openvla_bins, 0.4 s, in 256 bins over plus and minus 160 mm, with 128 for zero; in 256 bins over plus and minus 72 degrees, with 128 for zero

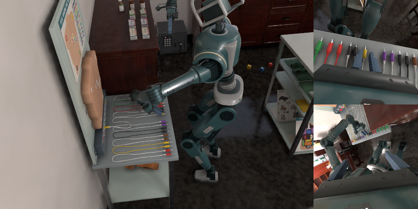R 80 -453 1740, -6 99 11, 6 -11 99, 110. L 21 48 1806, 71 49 51, 6 68 -73, 19. Base. Camera 2028, -4 -73 -68

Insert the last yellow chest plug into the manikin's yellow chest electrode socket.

128 128 128 128 128 128 255 131 135 134 128 128 128 44 128 128 128
